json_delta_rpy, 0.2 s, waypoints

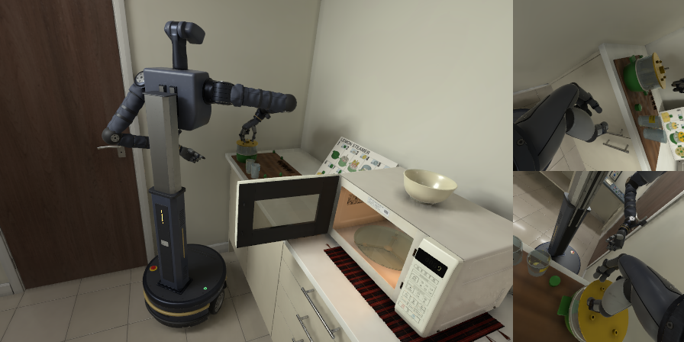R 398 -234 173, -1 -1 -100, -65 76 0, 39, tips 15 21 124, 24 74 125, 6 75 125, -10 40 66, -22 39 60. L 240 8 61, -1 -98 -18, -84 -9 53, 10, tips 15 -30 124, 15 -64 125, 6 -44 74, -10 -40 66, -22 -39 59. Base. Camera -1109 -837 701, 86 30 -41, 36 -93 6

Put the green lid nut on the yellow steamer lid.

{"right": {"position": {"x": -42.0, "y": -22.1, "z": -4.1}, "grip": 0.41, "thumb": {"thumb_x": 0.0, "thumb_y": -1.2, "thumb_z": 0.1}, "index": {"index_x": 0.1, "index_y": 0.5, "index_z": 0.1}, "middle": {"middle_x": 0.0, "middle_y": 0.3, "middle_z": 0.1}, "ring": {"ring_x": -0.3, "ring_y": 0.0, "ring_z": 0.2}, "little": {"little_x": 0.2, "little_y": 0.0, "little_z": 0.2}}, "left": {"position": {"x": -0.2, "y": -0.1, "z": 0.0}, "thumb": {"thumb_x": -0.2, "thumb_y": 0.7, "thumb_z": 0.8}, "index": {"index_x": -0.2, "index_y": 0.0, "index_z": -0.8}, "middle": {"middle_x": -0.1, "middle_y": 0.1, "middle_z": 0.0}, "ring": {"ring_x": -0.1, "ring_y": 0.0, "ring_z": -0.7}, "little": {"little_x": 0.4, "little_y": 0.7, "little_z": 0.0}}, "base": {"forward": 0.1, "left": 0.0, "turn_left": 0.0}}
